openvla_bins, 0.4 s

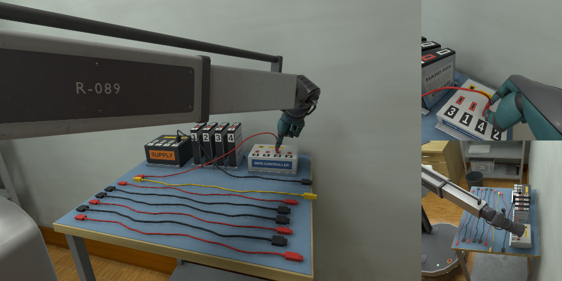R 227 8 837, -20 88 43, 38 -33 86, 0, tips 14 36 121, 16 62 122, 7 33 70, -7 29 64, -17 31 57. Base. Camera 386, -9 -95 -31

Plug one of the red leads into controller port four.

129 128 128 122 135 108 0 128 129 128 128 127 128 128 128 128 128 128 128 128 129 127 128 128 128
